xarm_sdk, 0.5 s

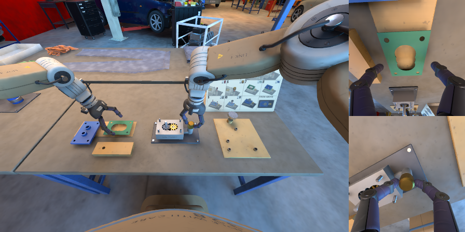R 450 -78 76, 0 0 -100, -49 -87 0, 29, tips 0 -23 146, 0 22 147. L 473 299 45, 0 -35 -94, 100 0 0, 98, tips 0 58 146, 0 -57 147. Base. Head 0 48. Camera 108 2 516, 67 0 -75, 0 -100 0
right.set_servo_cartesian([449.6, -77.9, 76.4, 179.9, -0.1, -29.6])
right.set_gripper_position(194)
right.move_thumb(0.0, -23.3, 146.3)
right.move_index(0.0, 22.1, 147.2)
left.set_servo_cartesian([473.4, 298.6, 44.6, 180.0, 20.6, 89.7])
left.set_gripper_position(663)
left.move_thumb(0.0, 58.0, 146.3)
left.move_index(0.0, -56.9, 146.8)
base.move(0.0, 0.0, 0.0)
head.move(0.1, 48.0)

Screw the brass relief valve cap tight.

right.set_servo_cartesian([450.2, -77.5, 76.7, 179.9, -0.1, -41.6])
right.set_gripper_position(61)
right.move_thumb(0.0, 5.9, 132.9)
right.move_index(0.0, -18.8, 125.5)
left.set_servo_cartesian([473.5, 298.6, 44.6, 180.0, 20.6, 89.7])
left.set_gripper_position(665)
left.move_thumb(0.0, 58.2, 146.3)
left.move_index(0.0, -57.2, 146.8)
